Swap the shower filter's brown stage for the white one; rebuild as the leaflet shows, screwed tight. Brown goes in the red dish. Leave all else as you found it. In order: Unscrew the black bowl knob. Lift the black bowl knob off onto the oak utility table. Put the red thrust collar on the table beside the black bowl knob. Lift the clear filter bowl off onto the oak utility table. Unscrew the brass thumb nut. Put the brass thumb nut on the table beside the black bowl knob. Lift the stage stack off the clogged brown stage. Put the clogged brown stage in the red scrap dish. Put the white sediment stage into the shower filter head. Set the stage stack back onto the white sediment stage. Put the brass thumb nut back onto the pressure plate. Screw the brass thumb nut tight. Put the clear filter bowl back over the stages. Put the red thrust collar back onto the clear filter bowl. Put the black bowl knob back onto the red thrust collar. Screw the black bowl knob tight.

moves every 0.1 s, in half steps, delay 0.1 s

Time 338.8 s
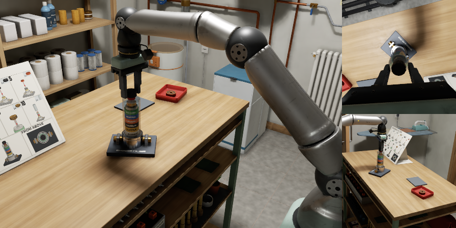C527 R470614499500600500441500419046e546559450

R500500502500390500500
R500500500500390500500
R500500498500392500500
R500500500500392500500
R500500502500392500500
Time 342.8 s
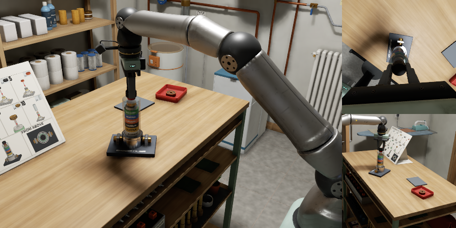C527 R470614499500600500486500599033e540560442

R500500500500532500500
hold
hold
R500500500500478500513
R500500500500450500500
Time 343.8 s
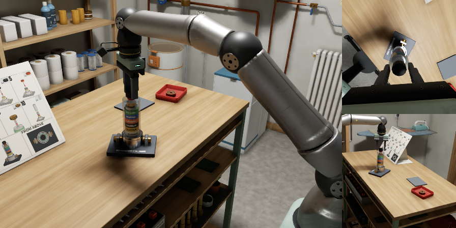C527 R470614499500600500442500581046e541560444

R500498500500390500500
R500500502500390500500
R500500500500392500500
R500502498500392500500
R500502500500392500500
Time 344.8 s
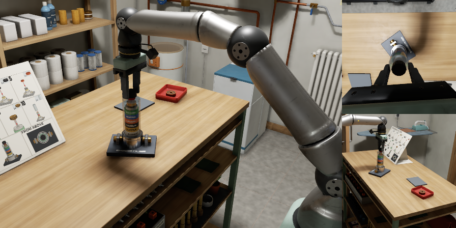C527 R470614499500600500459500409046e547558451

R502500500500392500500
R500500500500392500500
R498500500500392500500
R500500500500390500500
R500500500500390500500
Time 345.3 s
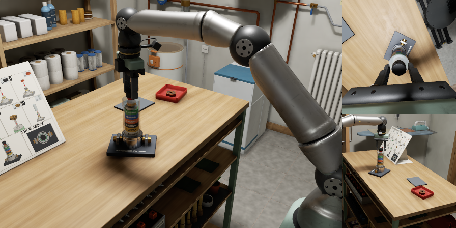C527 R470614499500600500558500418046e549559455

R500500500500392500500
R500500500500392500500
R500500500500392500500
R500500500500394500500
R500500500500414500500
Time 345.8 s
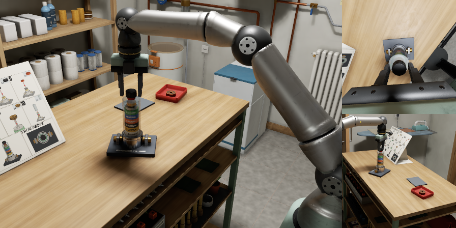C527 R470614499500600500600500510046e551560459

R500500500500444500460
R500500500500492500460
R500500500500536500460
R500500500500570500490
R500500500500592500490
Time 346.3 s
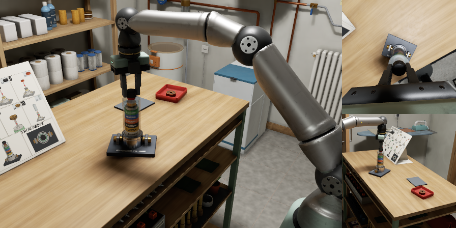C527 R470614499500600500592500540033e551560460

R500500500500600500490
R500500500500600500500
R500500500500600500500
R500500500500600500500
R500500500500600500500
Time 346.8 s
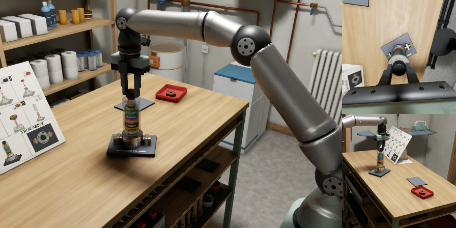C527 R470614499500600500587500450033e549559457

R500500500500600500500
R500500500500600500500
R500500500500600500500
R500500500500600500500
R500500500500600500500
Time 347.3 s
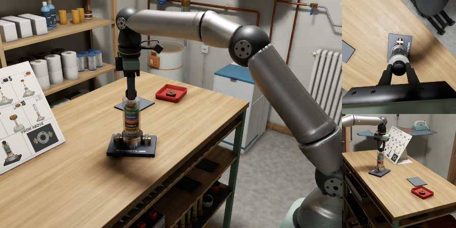C527 R470614499500600500509500400033e548559453

R500500500500598500500
R500500500500600500500
R500500500500600500500
R500500500500600500500
R500500500500600500500
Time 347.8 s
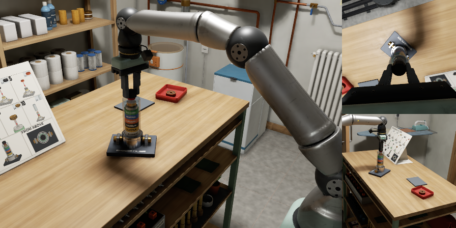C527 R470614499500600500424500436033e546558449

R500500500500600500500
R500500500500600500500
R500500500500596500500
R500500500500580500500
R500500500500560500500
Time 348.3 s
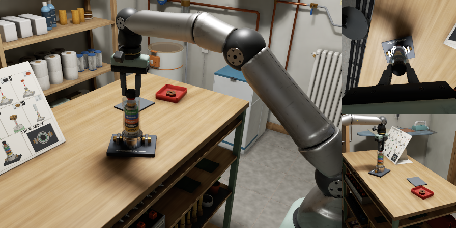C527 R470614499500600500403500524033e543559446

R500500500500534500500
R500500500500514500500
hold
hold
R500500500500504500517
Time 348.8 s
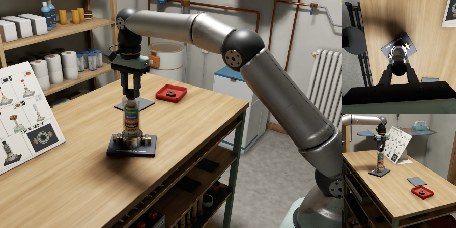C527 R470614499500600500413500549033e542559445

hold
hold
hold
R500494500500502500530
R500484500
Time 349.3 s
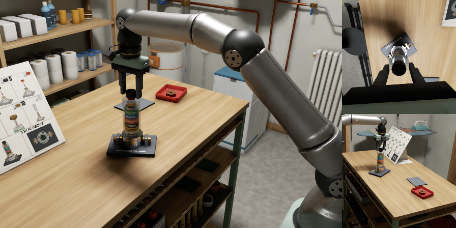C527 R470614499500600500414500550065e542559445

R500466500
R500442500
R500428500
R500424500
R498438500
